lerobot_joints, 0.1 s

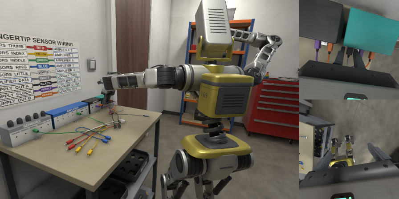R joints 151 47 -108 114 -42 100 -115, 290 -180 352, 0 0 -100, 0 -100 0, 110. L joints 72 57 -70 61 64 -80 60, 543 525 52, 17 25 -95, 84 -55 0, 27. Torso joints 373. Base. Camera -596 425 388, 94 -20 -27, -20 -98 4
{"right_j1.pos": 151.2, "right_j2.pos": 47.5, "right_j3.pos": -107.7, "right_j4.pos": 114.2, "right_j5.pos": -41.7, "right_j6.pos": 100.5, "right_j7.pos": -115.1, "right_grip.pos": 100, "left_j1.pos": 71.9, "left_j2.pos": 57.4, "left_j3.pos": -70.1, "left_j4.pos": 61.1, "left_j5.pos": 64.3, "left_j6.pos": -80.2, "left_j7.pos": 60.4, "left_grip.pos": 24, "t1.pos": 373.4, "forward.pos": 0.0, "left.pos": 0.0, "turn_left.pos": 0.0}

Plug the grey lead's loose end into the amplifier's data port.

{"right_j1.pos": 151.2, "right_j2.pos": 47.4, "right_j3.pos": -107.7, "right_j4.pos": 114.2, "right_j5.pos": -41.7, "right_j6.pos": 100.5, "right_j7.pos": -115.1, "right_grip.pos": 100, "left_j1.pos": 71.9, "left_j2.pos": 57.5, "left_j3.pos": -70.1, "left_j4.pos": 61.5, "left_j5.pos": 64.1, "left_j6.pos": -80.2, "left_j7.pos": 60.6, "left_grip.pos": 29, "t1.pos": 373.5, "forward.pos": -0.1, "left.pos": -0.1, "turn_left.pos": 0.0}
